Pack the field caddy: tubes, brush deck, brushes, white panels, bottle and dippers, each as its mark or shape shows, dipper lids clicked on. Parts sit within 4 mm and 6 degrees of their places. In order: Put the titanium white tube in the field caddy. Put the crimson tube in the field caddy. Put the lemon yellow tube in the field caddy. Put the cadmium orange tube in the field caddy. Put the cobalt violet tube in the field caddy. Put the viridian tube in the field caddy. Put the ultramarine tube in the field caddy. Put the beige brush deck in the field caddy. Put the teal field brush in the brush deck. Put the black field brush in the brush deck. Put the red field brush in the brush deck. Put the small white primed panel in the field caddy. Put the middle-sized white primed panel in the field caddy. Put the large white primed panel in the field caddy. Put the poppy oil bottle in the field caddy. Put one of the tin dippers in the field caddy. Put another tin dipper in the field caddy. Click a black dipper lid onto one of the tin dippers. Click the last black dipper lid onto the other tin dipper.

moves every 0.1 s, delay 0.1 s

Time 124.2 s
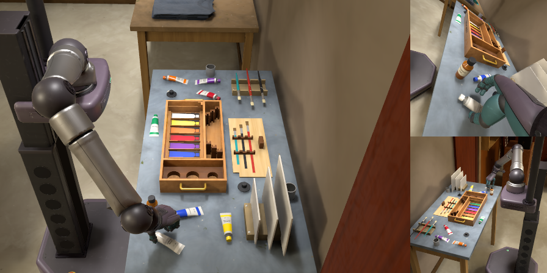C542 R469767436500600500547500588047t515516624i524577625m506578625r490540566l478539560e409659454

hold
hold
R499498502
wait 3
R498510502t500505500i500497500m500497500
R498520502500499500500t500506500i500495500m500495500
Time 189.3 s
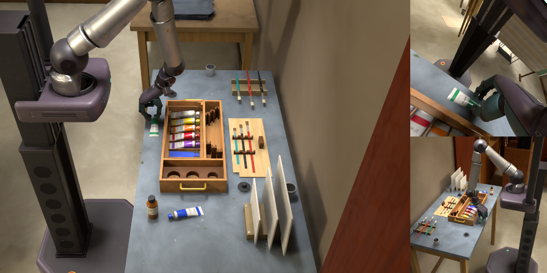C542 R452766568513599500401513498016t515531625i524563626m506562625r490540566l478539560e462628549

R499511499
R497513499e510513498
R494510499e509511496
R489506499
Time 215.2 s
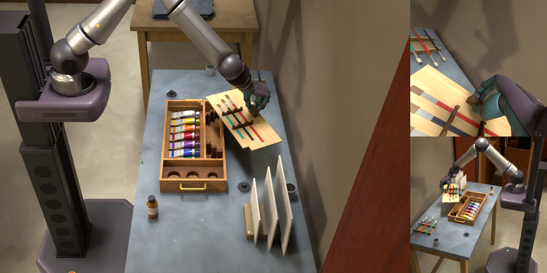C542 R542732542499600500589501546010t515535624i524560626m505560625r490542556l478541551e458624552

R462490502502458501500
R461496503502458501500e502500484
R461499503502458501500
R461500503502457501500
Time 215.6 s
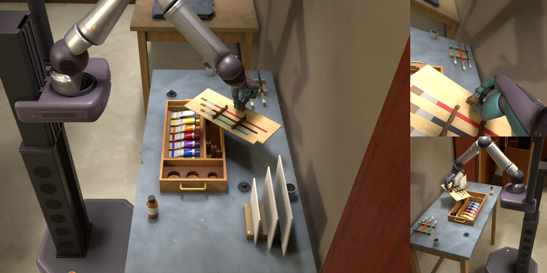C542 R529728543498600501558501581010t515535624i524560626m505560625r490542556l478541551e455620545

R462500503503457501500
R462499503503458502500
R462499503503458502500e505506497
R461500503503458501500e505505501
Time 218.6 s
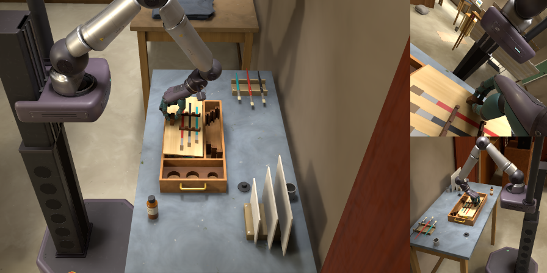C542 R472750549491600503400492498010t514535624i524560626m505560625r490542556l478541551e462627534

R498518499499500496500e508512486
R496519501498500493500e505509487
R494518501497500491500e503506489
R495512500e501503493
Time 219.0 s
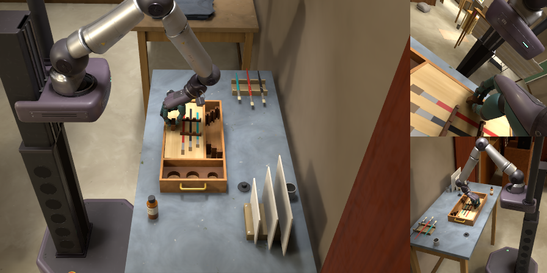C542 R473757548495600502400495498010t514535624i524560626m505560625r490542556l478541551e465630529

R497506500e501501496
R499501500500500498500t503525490i498485494m500488494r500501500
R499500500
hold
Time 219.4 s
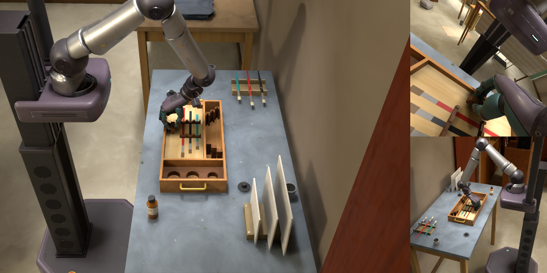C542 R472760548501600500400501498010t514535624i524560626m505560625r490543556l478541551e465631528

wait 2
Rt501513496i498493498m500494498
Rt500501500i499500500m500499500
Rt500498500i500502500m500502500
Rt500497500i501503500m500503500
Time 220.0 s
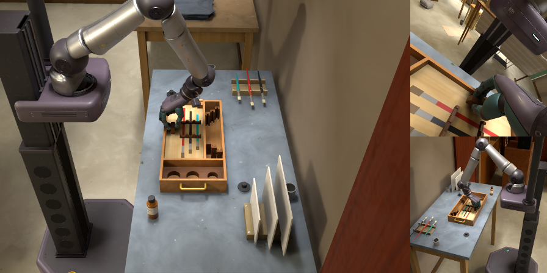C542 R472760548502600500400502498013t514533625i524560626m506560625r490543556l478541551e465631527

hold
hold
Rm500499500r500499502l500499501
Ri499500500m500499500r500500504l501498505
Rr500499504l500499504
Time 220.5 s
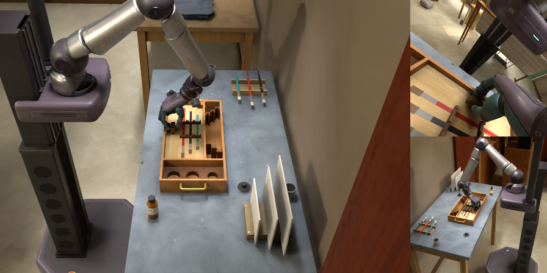C542 R472760548502600500400502498017t514531625i525563626m506563625r490542557l478541551e465631528

Rm500501500r500498506l501498504
Rr500498505l500499504
Rr500499504l501500504
hold
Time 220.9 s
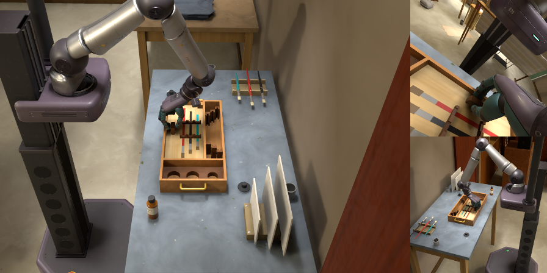C542 R472760548502600500400502498017t514530625i524563626m506563625r490540564l478539557e465631528

Rr500500502
R499497500t501495500i500505500m500505500l500500501
R500483501500502500500t501491500i500509500m500509500
R503469505500506499500
R513470517500520497500
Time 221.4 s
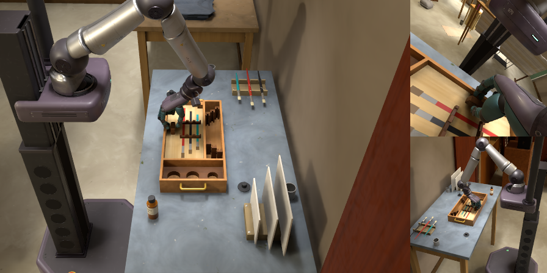C542 R472759549502600500400502499026t515526625i524567626m506568625r490540566l479539559e464630527

R523481530500535494500
R532494541500546491500
R535501546499550489500
R535503548498552488500e498497513
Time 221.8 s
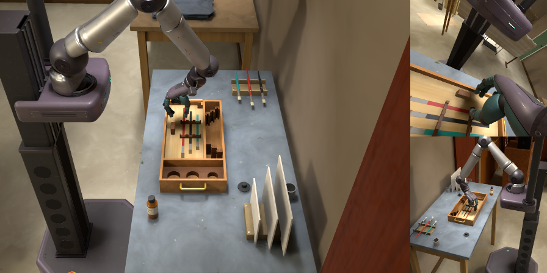C542 R479751557507600498405507530035t515522625i524572626m506572625r490540566l479539560e460625526

R535504548497553488500e498496521
R536504548496553489500
R537505548496553490500
R538505549498553492500
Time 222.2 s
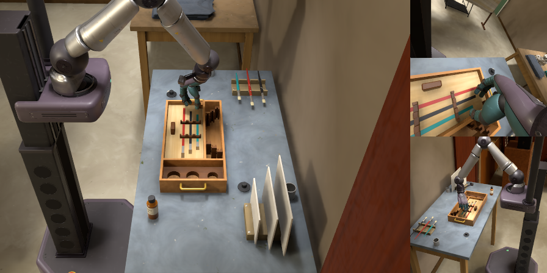C542 R491753572516598487440520578035t515522625i524572626m506572625r490540566l479539560e460624532

R538505549500553494500
R539504548504553495500
R539504547507553495500
R538504546511553494500
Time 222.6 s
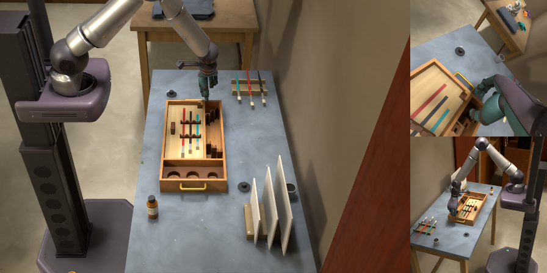C542 R504754588511597477497524597035t515522625i524572626m506572625r490540566l479539560e460625545

R537504545514553493500
R537504545517552491500
R536505544518552490500e517526511
R536505544517552488500e518531514
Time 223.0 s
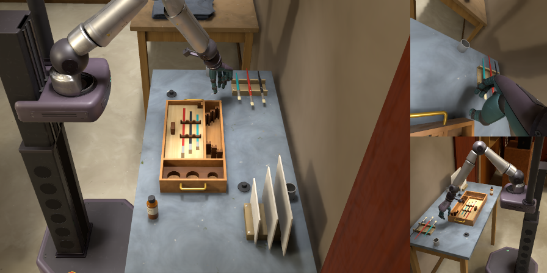C542 R516756604506599486554509584035t515522625i524572626m506572625r490540566l479539560e462630554

R535505543516552487500e516536526
R535506544514552487500e511541540
R533508543512550489500
R524518533509539492500
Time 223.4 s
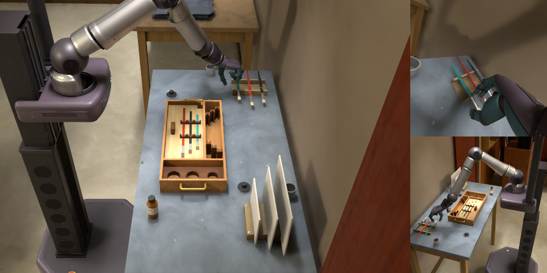C542 R530757620515599499591487538035t515522625i524572626m506572625r490540566l479539560e467640562

R514527521506525495500
R505524509
R502513503501505499500
hold
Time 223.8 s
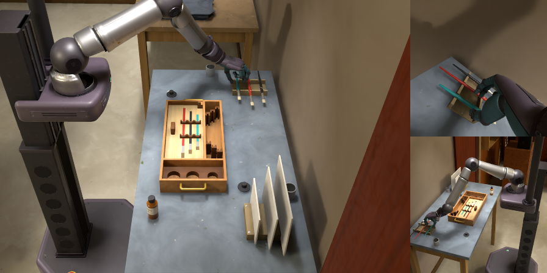C542 R536765629521598501598479503035t515522625i524572626m506572625r490540566l479539560e469654574

hold
hold
hold
hold
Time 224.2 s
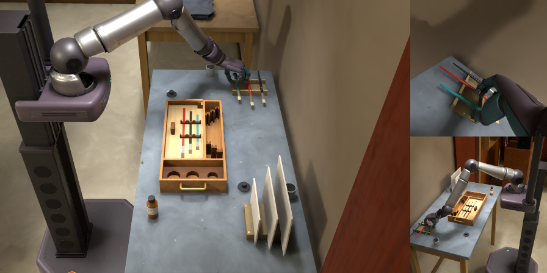C542 R537766630521598501598479502035t515522625i524572626m506572625r490540566l479539560e469655574

R499508499t500508500i500494500m500495500
R499516499500501499500
R499517499i500494500m500495500
R499512500t500502499i500498499m500499500
Rt500508498i499495499m500497499r500500499l500500499
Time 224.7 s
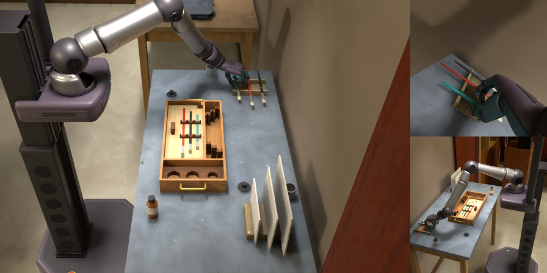C542 R537770630522598500598478501023t515529625i524566626m506567625r490540566l479539560e469658576

Rt499500500i500499500m500498500r500499500l501500500
hold
Rt500496501
hold
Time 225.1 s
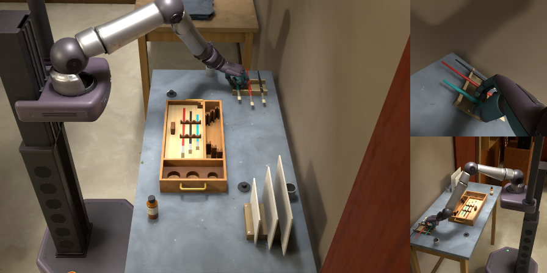C542 R537771630522598500598478501018t515531624i524564625m506565625r490540566l479539559e469660576

Rr500501500
Rt500506500i500495500m500495500
hold
Rt500506500i500494500m500495500
Rt500506500i500494500m500495500
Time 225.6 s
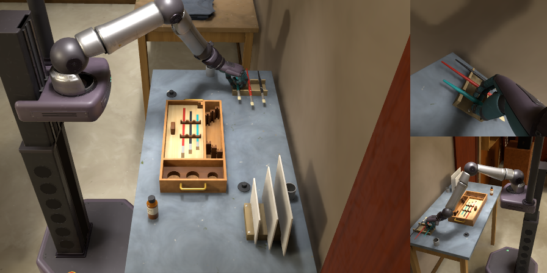C542 R537771630522598500598478501011t515534625i524560626m506561625r490540566l479539560e469660576

Rt500504500i500494500m500495500
Rt500503499i500498499m500499499
Rt501508497i499496498m500498498r500500499l500500499
Rt501514494i498495497m500496497r500500497l500500497
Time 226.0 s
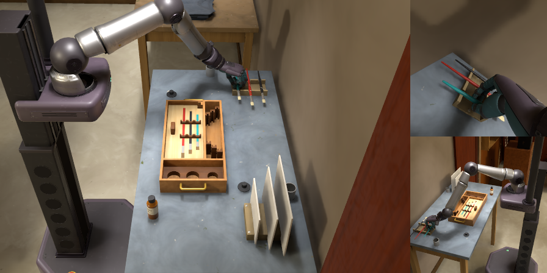C542 R537771630522598500598478501008t515535625i524557626m506559625r490540566l479539560e469660576

Rt502517494i498493497m500494497
R499499499t502515495r500500497
Rr500500497l501500498
Rl501501498
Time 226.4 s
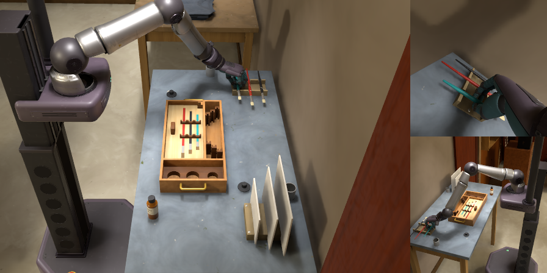C542 R537771630522598500598478501006t515537624i524558625m506559625r490540563l479539557e469660576

Rr500500497l501501498
Rr500500497l500500498
hold
Rr500501497l500500498
R499496498
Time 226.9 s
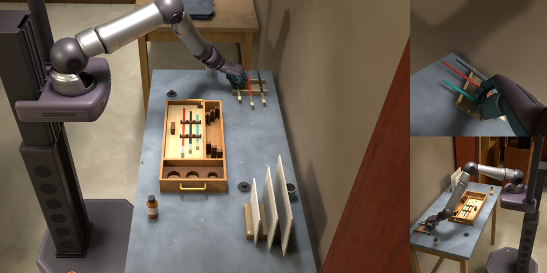C542 R537771630522598500598478501006t515537624i524558625m506559625r490540559l479540553e469660576

R498483496
R495468492r499501499l500501499
R489455480
R481451465500500499500
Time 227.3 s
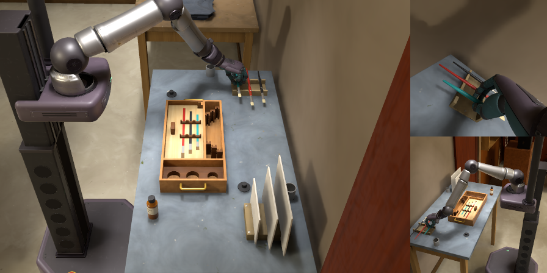C542 R536765629522598500598478501006t515537624i524558625m506559625r490541557l479541552e469656575

R473458449r500501499l500501499
R467470438500500499500
R463483432500500499500e489462462
R462492429500500498500e492471462
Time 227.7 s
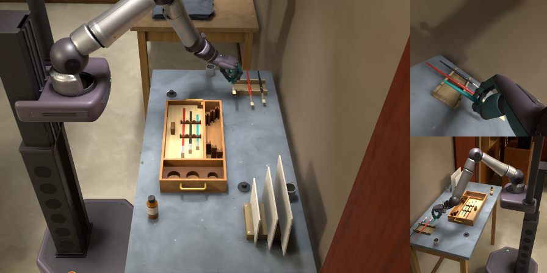C542 R528752612524597501597476501006t515537624i524558625m506559625r490542556l478542551e465638565

R461498429e494477462
R461499429501501498500e495481462
R461500429e496484461
R461500429e496487460
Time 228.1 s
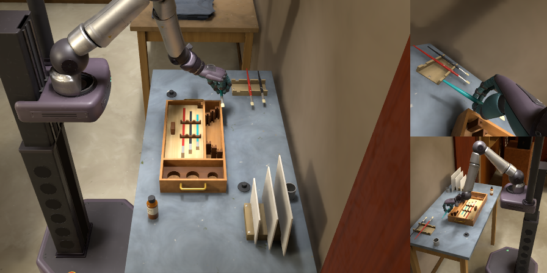C542 R515751589526597501597474500006t515537624i524558625m506559625r490542556l478542551e462629552

R461499428500500499500
R461500429500500498500
R461501430
R463505435501500499500
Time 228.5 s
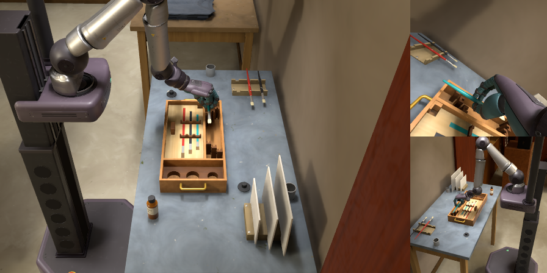C542 R503751565528596501596472500006t515537624i524558625m506559625r490542556l478542551e461625539

R472514451501500499500
R482522469
R492520486
hold
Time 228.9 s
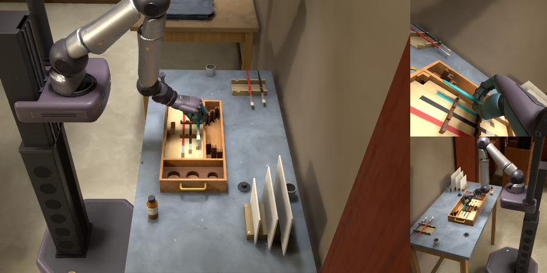C542 R494756550529596502596471500006t515537624i524558625m506559625r490542556l478542551e463629527

hold
R498501499
hold
hold
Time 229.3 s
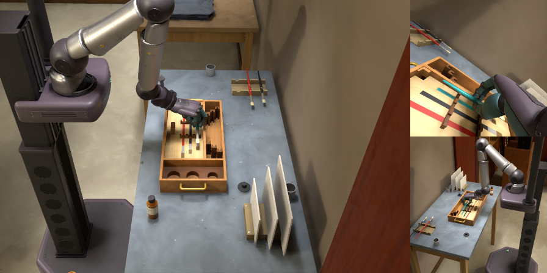C542 R494758549529596502596471500006t515537624i524558625m506559625r490542556l478542551e465632526

hold
R499508499
R499516499
R499516499
hold
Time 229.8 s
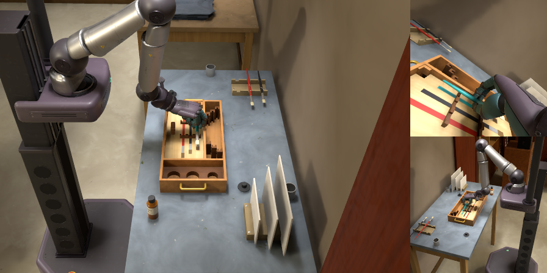C542 R494760549529596502596471500006t515537624i524558625m506559625r490542556l478542551e467635526

hold
hold
hold
Rt500495500i500499500m500499500l501500500
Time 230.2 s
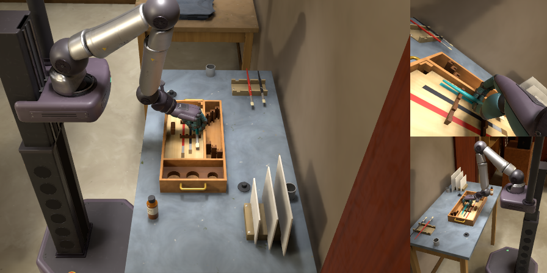C542 R494763549529596502596471500006t515537624i524558625m506559625r490542556l478542551e469638526

Rt501496499i500499500m500499500
Ri499500500m500499500
Rt501497499i500500499m500500499
Rt500494500i500500499m500500499
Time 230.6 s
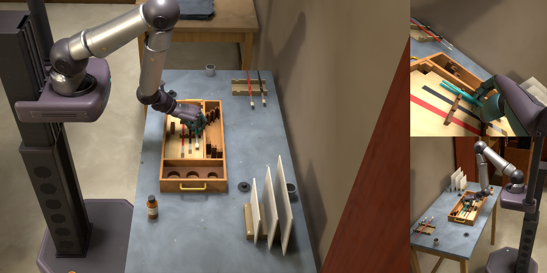C542 R494763549529596502596471500010t516533623i523558625m506558625r490542556l479542551e469638526

Rt499496501i501500500m500501500
Rt499498501m500500501
hold
Rt499501500
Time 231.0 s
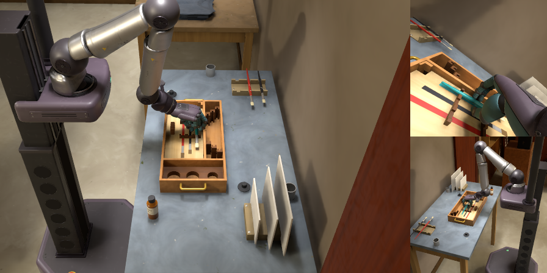C542 R494763549529596502596471500015t515528624i524558625m506559625r490542556l479542551e469637526

hold
Rt500501500i499500500
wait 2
R499497500
R499493500t499499500
R499489500
R499488499e491487497
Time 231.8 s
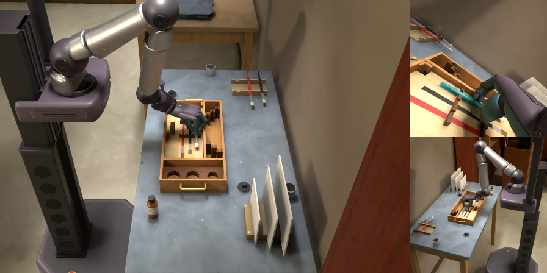C542 R494762549529596502596471500014t515530624i523558625m506559625r490542556l479542551e468637526

R499491499e493490496
R499494499
hold
hold
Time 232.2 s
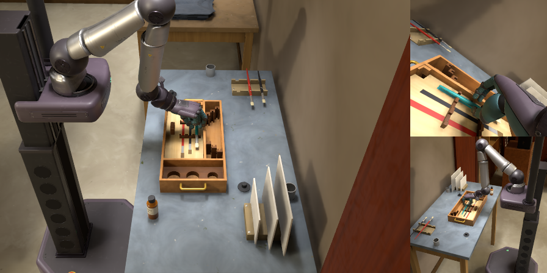C542 R494759549529596502596471500015t514529624i523558625m506559625r490542556l479542551e466633525

hold
R506488507t501500500i500507500m500507500r500498507l500498506
R514479517
R529480534499500501500
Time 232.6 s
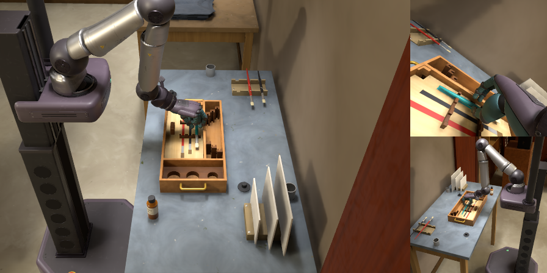C542 R494758549529596502596471500016t514529624i523559625m506560625r490542557l479541552e465632525

R540490549
R549499560500499502500r500500502l500500502
R552503564500499502500r500500502
R553503565r500500502
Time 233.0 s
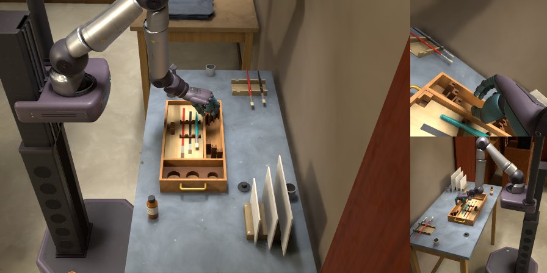C542 R506754563527596501596473500021t515529624i523565625m506566625r490540563l478540557e463627536

R552503565500500501500r500500502l501500501e509517541
R553503565500500501500e509521540
R553503565500500501500e509524540
R553503565500500501500l500499501e508528541
